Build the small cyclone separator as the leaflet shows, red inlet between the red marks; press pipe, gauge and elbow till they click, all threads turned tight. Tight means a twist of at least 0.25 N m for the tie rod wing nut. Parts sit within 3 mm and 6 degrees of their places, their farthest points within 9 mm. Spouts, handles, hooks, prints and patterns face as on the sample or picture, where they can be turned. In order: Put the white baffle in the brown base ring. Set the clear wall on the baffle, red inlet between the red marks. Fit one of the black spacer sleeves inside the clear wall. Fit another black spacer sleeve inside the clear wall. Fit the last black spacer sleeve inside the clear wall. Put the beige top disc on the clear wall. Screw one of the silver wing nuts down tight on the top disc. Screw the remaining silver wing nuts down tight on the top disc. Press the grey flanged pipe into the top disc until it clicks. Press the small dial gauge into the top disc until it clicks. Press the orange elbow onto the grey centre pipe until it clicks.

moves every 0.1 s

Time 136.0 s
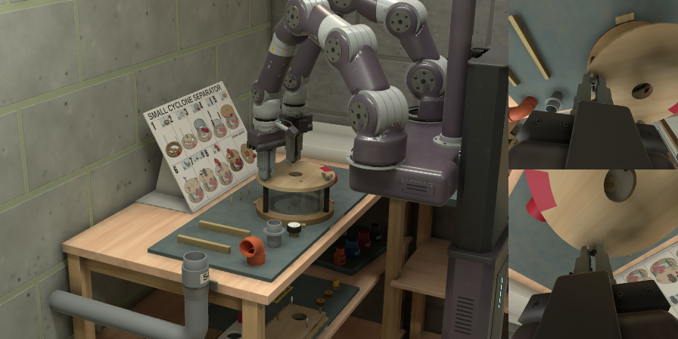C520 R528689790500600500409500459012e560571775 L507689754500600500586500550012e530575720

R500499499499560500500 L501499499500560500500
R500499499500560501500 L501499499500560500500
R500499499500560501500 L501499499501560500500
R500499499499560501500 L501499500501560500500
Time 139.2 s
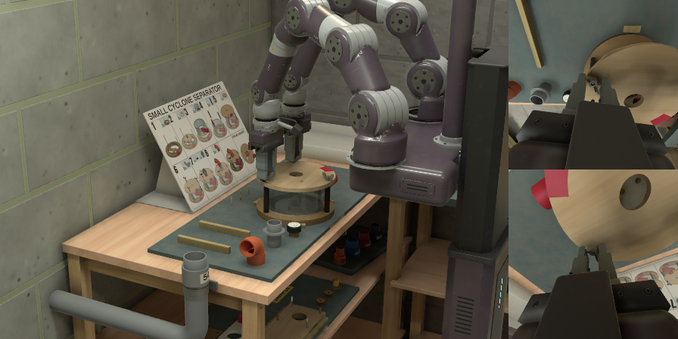C520 R528689790500600500429500430012e560571775 L507689754500600499563501578013e530575720

L501499499
R500499499500504501500 L501499499500504500500
R500500499500525501500 L501499499500525500500
R500500499500547500500 L501499499500547500500
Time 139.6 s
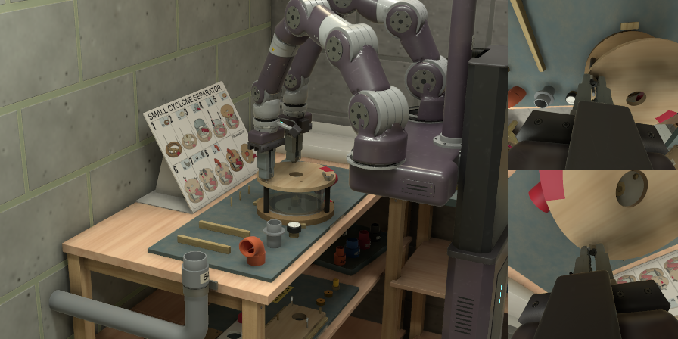C520 R528689790500600500419500441012e560571775 L507689754500600500575500567012e530575720

R500500499500558500500 L501499499500557500500
R500500499500560500500 L500499499500559500500
R500500499500560501500 L500499499501560500500
R500500499500560501500 L500499499501560500500
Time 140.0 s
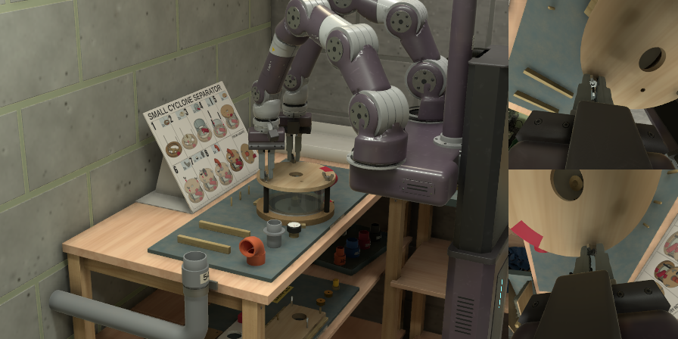C520 R528689790500600500403500525012e560571775 L507689754500600500599500486012e530576720

R500500499500560501500 L500499499500560500500
R500500499500560501500 L500499499500560500500
R499500499500560501500 L500499499501560500500
R499500499500560501500 L500499499501560500500
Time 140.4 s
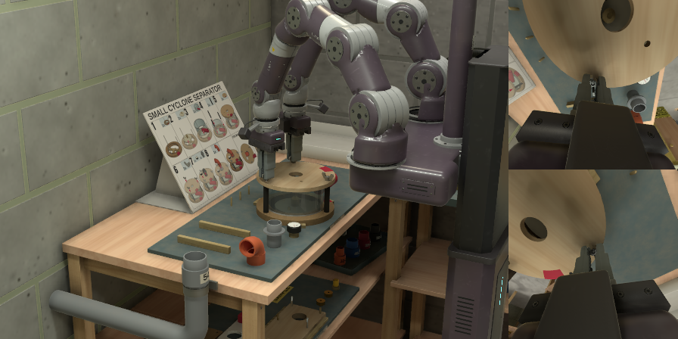C520 R528689790501600500449500586012e560571775 L507689754500600500560500420012e530576720

R499500500500560501500 L500499499501560501500
R500500500500555501537 L500499499501556501537
R500500500500535501500 L500499500500535500500
L501499500500512500500
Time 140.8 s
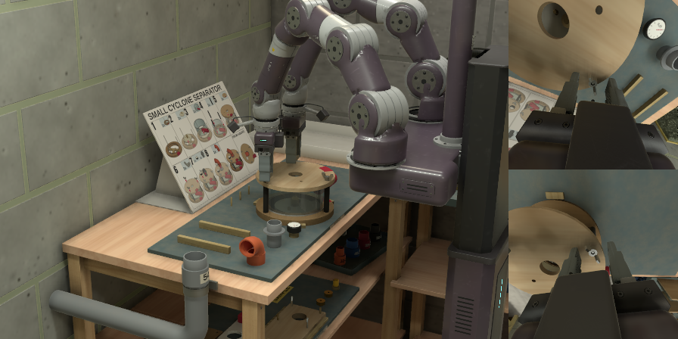C520 R528690790500600500532500595049e560572775 L506689754500600500479500402049e530576720

hold
R501498499500496500500 L501499499501496500500
R501499499500475500500 L501499498500475500500
R500499499500453500500 L500499498500453500500
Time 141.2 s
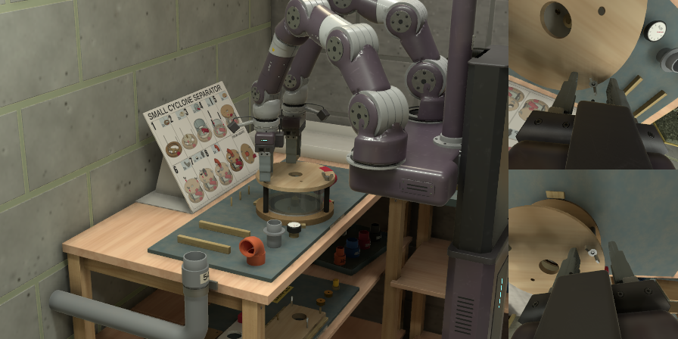C520 R528690790500600500519500598049e560571775 L507689754500600500492500400049e530575720

R501499499501442500500 L500499499500442500500
R501499499501440500500 L501500499500440500500
R501499499500440500500 L501500499499440500500
R500499499500440500500 L501499499499440500500
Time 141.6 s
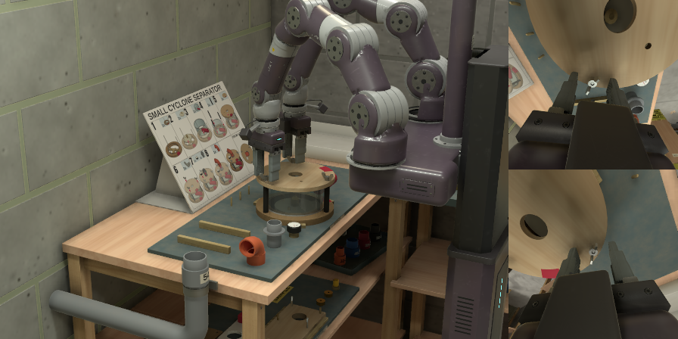C520 R528690790500600500445500584049e560571775 L507689754500600500564500423049e530576720

R500499499501440500500 L501499500500440500500
R501499499501440500500 L501499499500440500500
R501499499500440500500 L500499499500440500500
R501499499500441500500 L500499499500441500500
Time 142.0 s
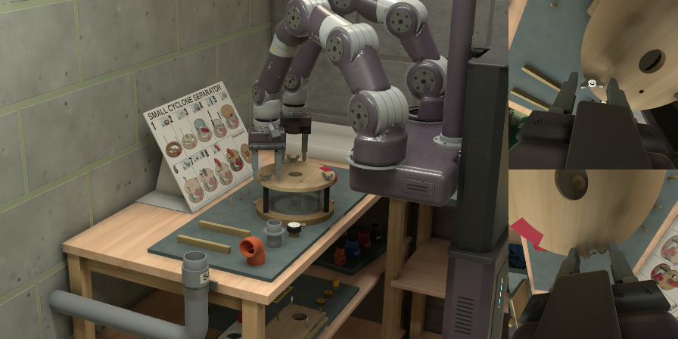C520 R528690790500600500400500498049e560571775 L507689754499600500599501513049e531576720

R500499499500441500500 L501499499500441499500
R500499499501444500500 L501499499500444499500
R501499499501465500500 L500499499500465500500
R501499499500487500500 L500500499500488500500
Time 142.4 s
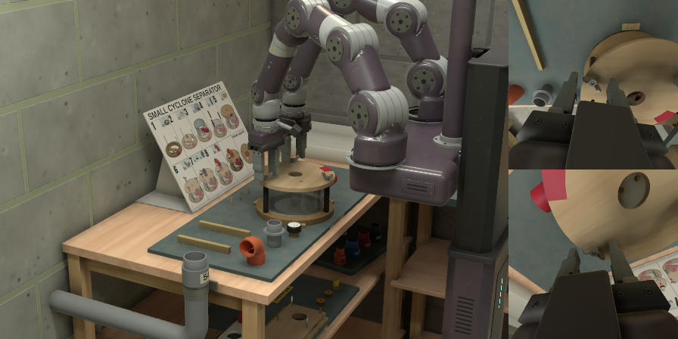C520 R528690790500600500428500431049e560571775 L507689754500600500564500577049e530576720

L501500499500498500500
hold
hold
R501500499500501500460 L501499499500500500460
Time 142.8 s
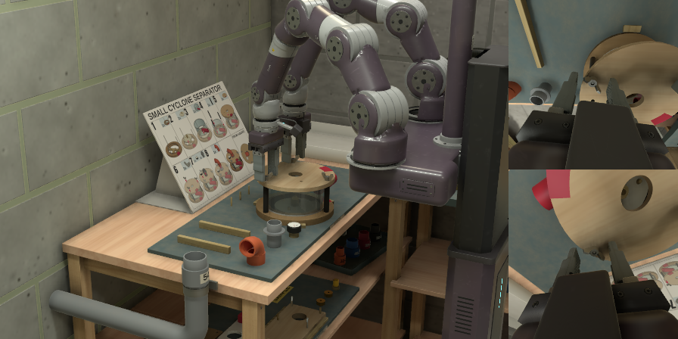C520 R528690790500600500429500429049e560571775 L507689754500600499563500578049e530576720

R501499499500501500460 L501499499500500500460
R501499499500500500466 L501499499500500500468
hold
R500499499500504501500 L500499499501504500500
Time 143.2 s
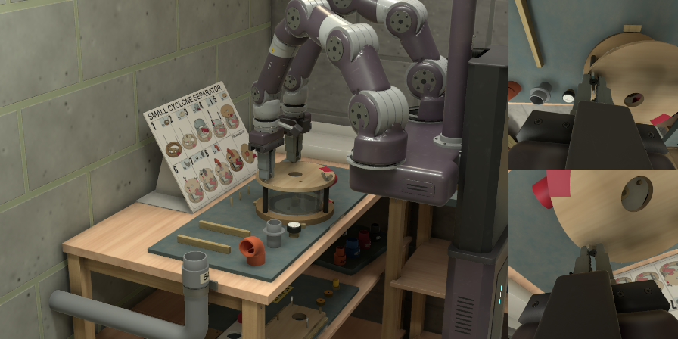C520 R528690790500600500429500430012e560571775 L507689754500600499563500578012e530576720

R500499499500525501500 L500499499501525500500
R500499499500547500500 L500499499500548501500
R500499499500558500500 L500499500500558501500
R500499499500560501500 L501499500501559500500
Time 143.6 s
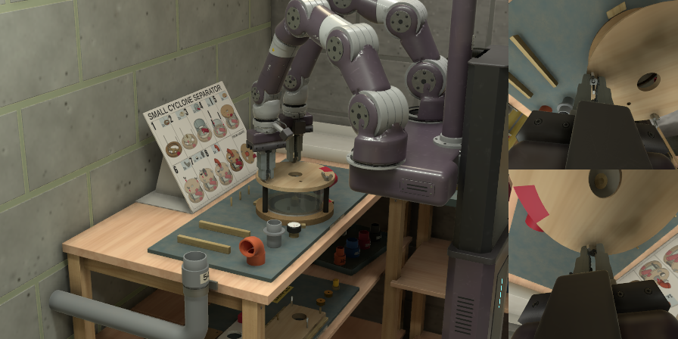C520 R528690790500600500402500480012e560571775 L506689754500600499595501530012e530576720

R500499499500560501500 L502499500501560500500
R500499499500560500500 L502499501501560500500
R499499499500560501500 L502499501501560500500
R499499498500560501500 L502499501501560500500
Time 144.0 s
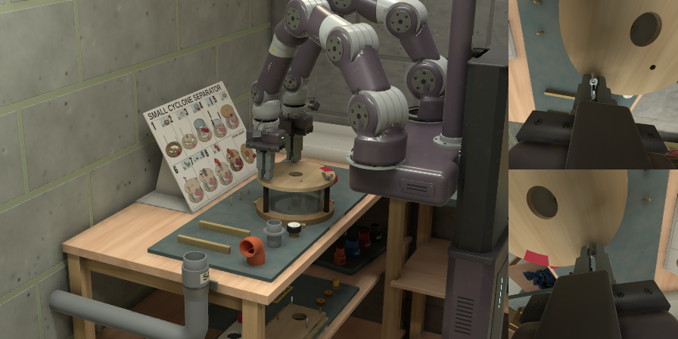C520 R528690791501600500417500555012e560571775 L506689754499600499589500454012e530576719

R499499498500560501500 L503499501501560500500
R499499498500560501500 L503499501501560500500
R499499499500561501500 L503499501501560500500
R500499499500557501537 L503499501501556500536
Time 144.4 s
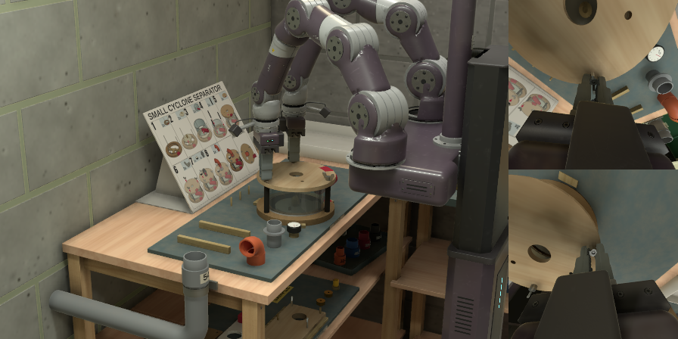C520 R528690790501600500503500600012e560572775 L506689754499600500508500400012e531576719

R500499500500535501500 L502499500500535500500
R500499500500512501500
hold
R500499498500496500500 L501499499501496499500
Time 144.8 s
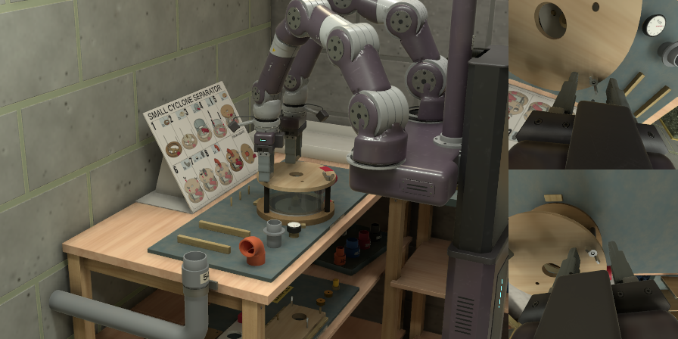C520 R528690791500600500533500594049e560572775 L507689754499600500477500403048e531576720

R501499498500475500500 L501499499501475499500
R501499499500453500500 L501499499500453500500
R501499500501442500500 L501499499499442500500
R501499500501440500500 L501499499499440500500
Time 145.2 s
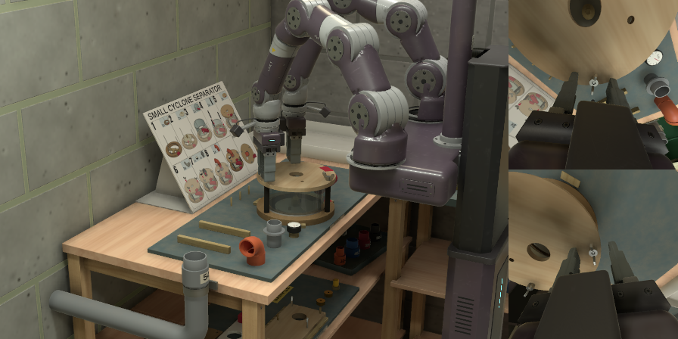C520 R528690791500600500476500597049e560571775 L507689754500600500535500406048e531576719

R501499499500440500500 L500500499500440500500
R500499499500440500500 L500500499500440500500
R500499499501440500500 L501499499500440500500
R500499499501440500500 L501499499500441500500
